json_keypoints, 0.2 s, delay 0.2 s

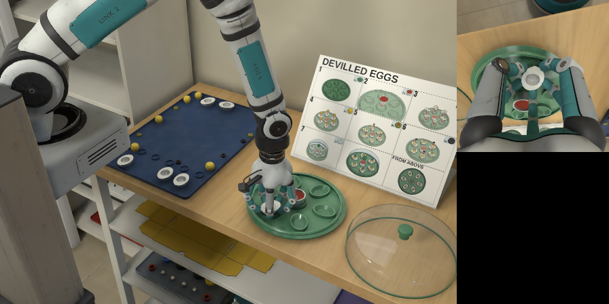R 403 -304 36, 0 0 -100, 90 44 0, 39, tips 0 -29 147, 30 -10 146, 14 19 147, -17 24 147, -26 -9 147. Base. Camera -402 -757 867, 66 47 -58, 56 -83 -4
{"arm": {"points": [403.0, -304.0, 156.0, 376.4, -316.5, 36.0, 429.1, -290.8, 36.0], "thumb": [0.0, -28.8, 146.8], "index": [30.3, -10.2, 146.4], "middle": [14.1, 19.4, 146.7], "ring": [-17.1, 23.8, 146.8], "little": [-26.0, -9.0, 146.6]}, "base": [0.0, 0.0, 0.000]}

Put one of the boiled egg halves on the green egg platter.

{"arm": {"points": [402.7, -303.5, 151.8, 375.2, -316.7, 31.8, 430.1, -289.8, 31.8], "thumb": [0.0, -29.8, 146.8], "index": [31.3, -10.3, 146.4], "middle": [14.2, 20.5, 146.8], "ring": [-17.5, 24.9, 146.9], "little": [-27.1, -8.9, 146.6]}}
